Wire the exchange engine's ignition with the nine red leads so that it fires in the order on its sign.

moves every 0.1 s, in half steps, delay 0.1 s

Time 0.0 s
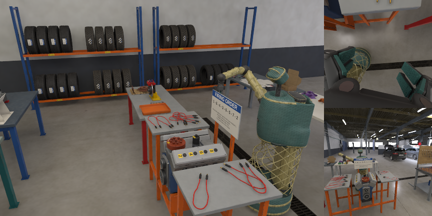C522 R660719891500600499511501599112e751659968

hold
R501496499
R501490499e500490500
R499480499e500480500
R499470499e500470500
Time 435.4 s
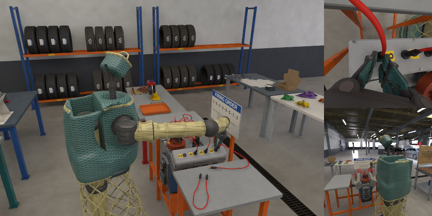C522 R614760691480598499402481505015e572668591

R500504503
R500502503
R500504503
R500506503506500494500
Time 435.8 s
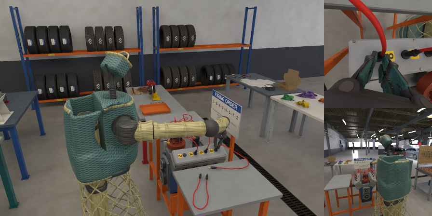C522 R614760691481598499402481505015e572668590

R499508504507500493500
R500508503506500494500
hold
hold
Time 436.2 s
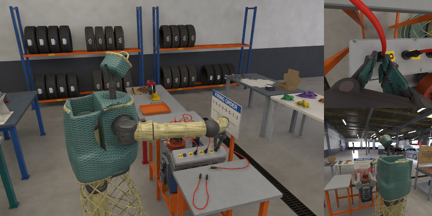C522 R613760690484599502401484504015e572667588

R501514507500510503500
R503518509500518508500
R503526514500520508500
R500532517501514504500
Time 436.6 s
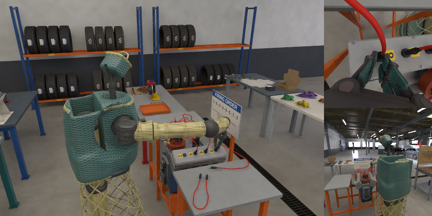C522 R614760690479598501403479512015e572669590

R491536520507480485500
R486538520513454471500
R493538518509490492500
R504538518501534521500
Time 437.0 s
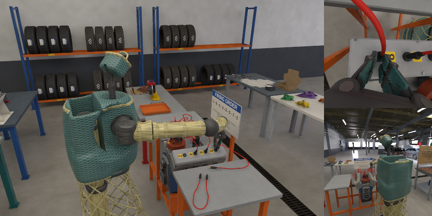C522 R613761691487599500401487501015e572667590

R500534517504508507500
R490532518513466479500
R496532515510490490500
R504532516501534518500
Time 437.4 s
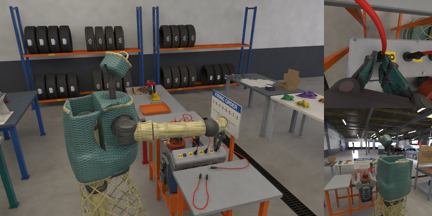C522 R613761691487599500401487501015e572668590

R500532517504510507500
R490530515512466480500
R496530515511490492500
R507530516503536520500
